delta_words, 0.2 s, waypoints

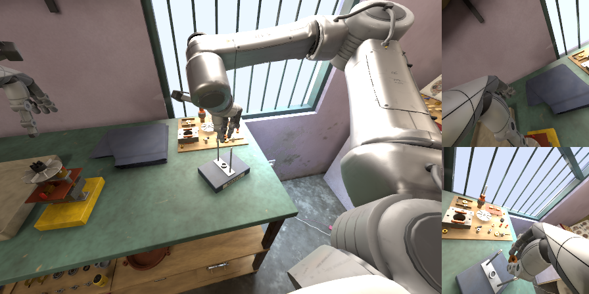R 12 318 424, 0 100 2, 45 -2 89, 14, tips 16 36 134, 26 66 135, 7 65 136, -11 46 60. L -445 221 364, 0 100 0, 46 0 -89, 104, tips 9 10 133, 25 -112 135, 6 -113 135, -11 -113 131. Base. Head -27 41. Camera 496, 0 65 76, 100 0 0

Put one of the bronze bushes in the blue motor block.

R down 15 tipaway 0 close 13t500507498i499495498m500497499r500500500 L right 0 B500500500
